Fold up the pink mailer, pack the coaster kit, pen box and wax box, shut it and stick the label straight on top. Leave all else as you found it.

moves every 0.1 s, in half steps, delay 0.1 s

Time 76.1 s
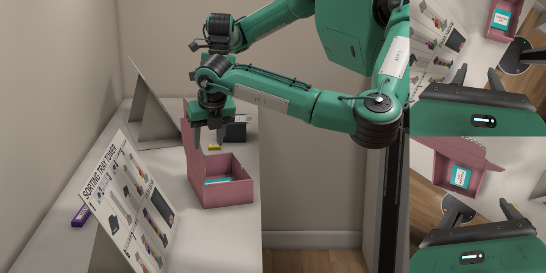C520 R503636726490599488431502572098e526611817 L497639619490592537596498529050e587607562

R452428582495470506496
R458442568495476506500
R467458549498482504496
R481478528
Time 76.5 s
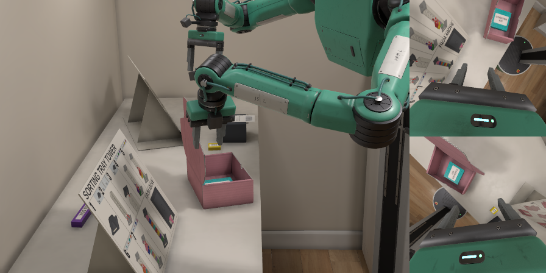C520 R493622742489598483418501557090e532595833 L497639620490593537596498529050e587607562

R493492509500498502496
hold
R504498498500500500496
hold
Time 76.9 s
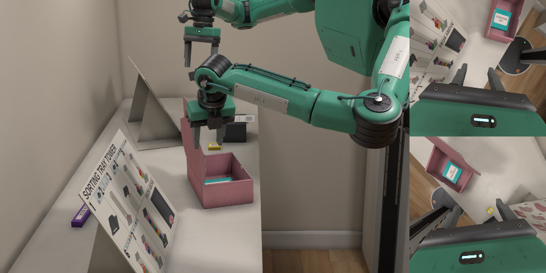C520 R491620744488598482416500555082e534593836 L497639620490593537596498529050e587607562

R502498500500500500496
hold
R502498498500500500496
hold
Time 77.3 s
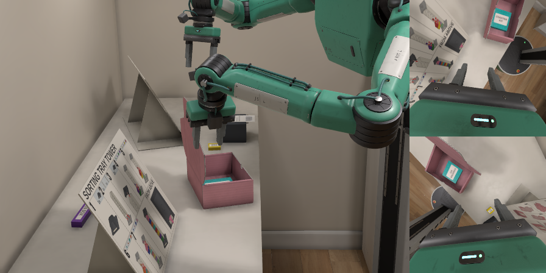C520 R492620744489598482416500555074e534593836 L497639620490593537596498529050e587607562

R504498500500500500496
hold
R502498500500500502496
Re496492500
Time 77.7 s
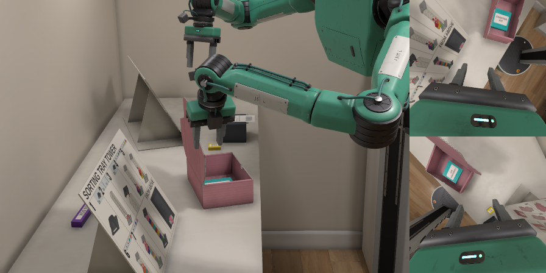C520 R492620744489598482416500555066e534593836 L497639620490593537596498529050e587607562

Re494472503
Re493458507
R504498500500500500500e493454507
Re493458505
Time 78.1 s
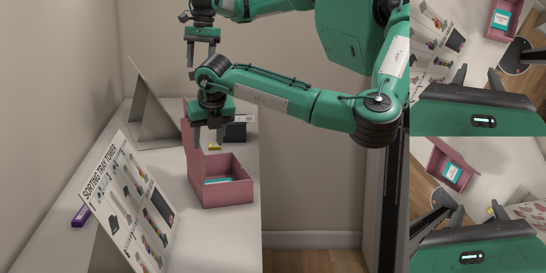C520 R491620744488598482416500555066e534587837 L497639620490593537596498529050e587606562

R502498500500500500497e495458508
R502498500500500500497e494458503
Re494462501
Re496462504
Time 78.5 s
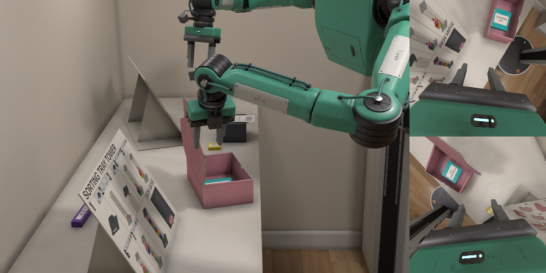C520 R492620744488598483416500555063e533578839 L497639620490593537596498529050e587606562

R502498500e496466502
Re496466502
Re496466502
Re494468497
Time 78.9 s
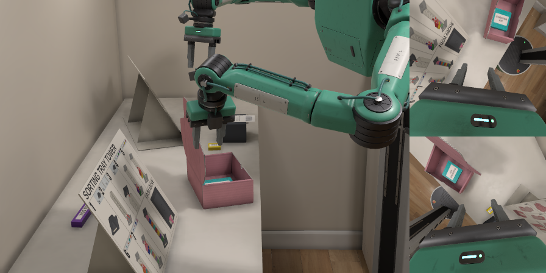C520 R492620744488598482416500555063e533570840 L497639620490593537596498529050e587607562

Re494470497
Re494472497
Re496468498 Le498500502
Re496472498
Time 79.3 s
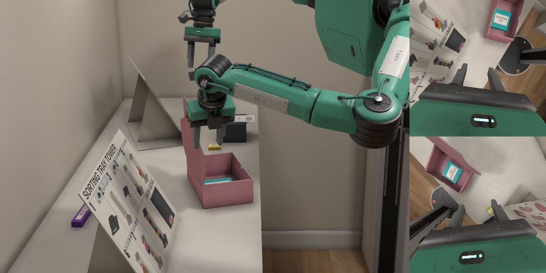C520 R492620744488598482416500555063e533564840 L497639620490593537596498529050e587607562

hold
hold
hold
hold
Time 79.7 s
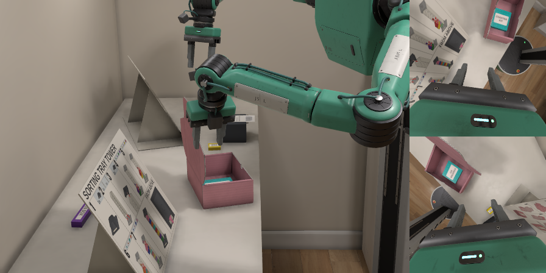C520 R492620744488598482416500555063e532560840 L497639620490593537596498529050e587606562

B501502502
B506508510
B513518522
B520529534
B526539545
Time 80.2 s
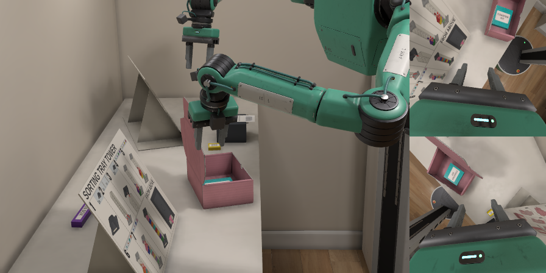C520 R489620737489598481415500552063e527560833 L499638613489593536595499532050e590606557

B531546554
B535552561
B536554564
B536555564
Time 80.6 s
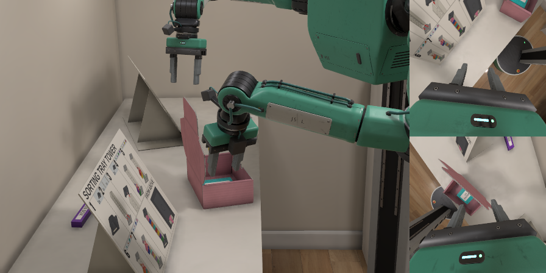C520 R480620692492598481408500538063e503560794 L508639571484593534589498546050e607606531

B534552561
B531548557
B527541549
B522532539
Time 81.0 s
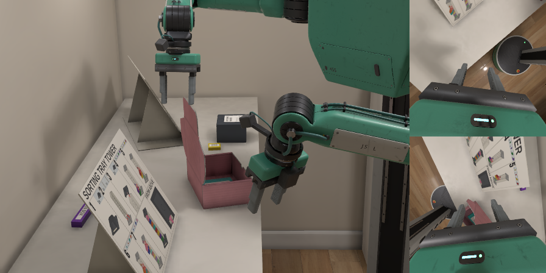C520 R478620641495598480402500521063e483560746 L528639526478592531579498561050e632606505

B516522526
B508511514
hold
hold
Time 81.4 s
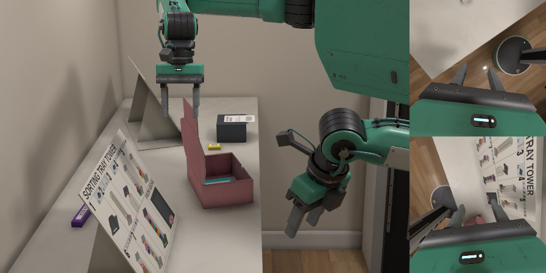C520 R481620616497598480401499513063e477560722 L540640506475592529574498568050e645606494

hold
hold
hold
hold
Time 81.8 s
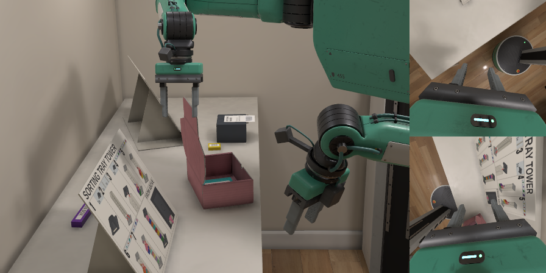C520 R481620618497598479401500513063e476560722 L539639508475593529574499568050e645606494

hold
hold
hold
hold
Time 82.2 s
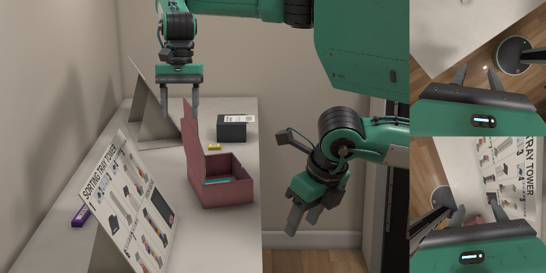C520 R481620617497598479401500513063e476560722 L540639507475593529574498568050e645606494

R481498532
R460500567
R441502597
R432504608
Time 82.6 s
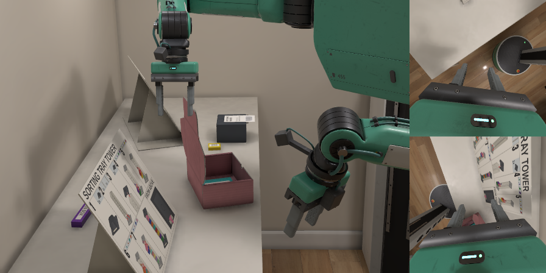C520 R476620623497598479401500513063e480561729 L539639507475592529574498568050e645606494

R426508610
R422510605500498500500
R418516603
R415520599
